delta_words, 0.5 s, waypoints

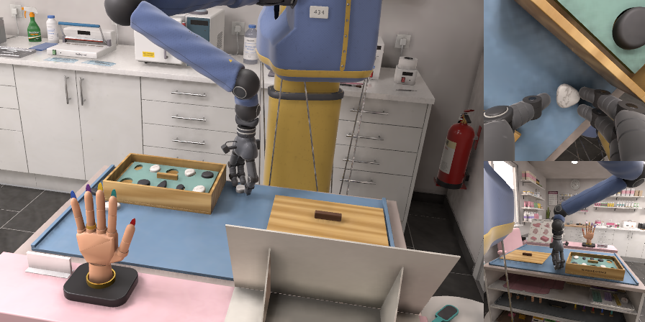R 41 752 1458, 0 100 0, -43 0 90, 44, tips 0 -34 176, 15 33 178, -15 33 178. Base. Camera 1629, 2 42 91, 100 -5 0

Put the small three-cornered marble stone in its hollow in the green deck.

R left 1 down 7 tipaway 0 close 4t500504500i500496500m500496500 B500500500
